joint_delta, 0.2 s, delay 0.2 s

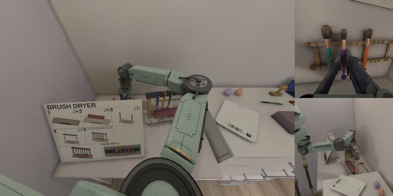R joints 18 100 -93 99 -73 76 -124, 648 320 49, -9 19 -98, -38 90 21, 10. Torso joints 611. Base. Camera 234 23 563, 68 20 -71, 28 -96 0

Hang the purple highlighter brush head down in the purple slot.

R554507584474663537592496 T501 B500500500
